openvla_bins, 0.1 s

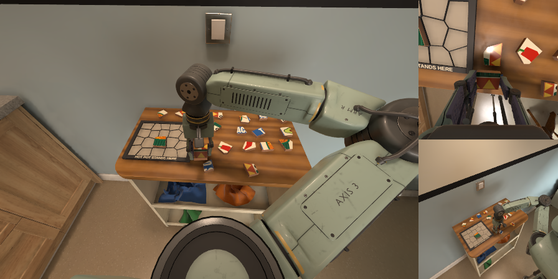R -30 40 533, 0 67 74, 100 -5 4, 47. Base. Camera 1340, 0 -66 -75

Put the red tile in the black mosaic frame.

108 125 131 128 130 130 90 128 128 128
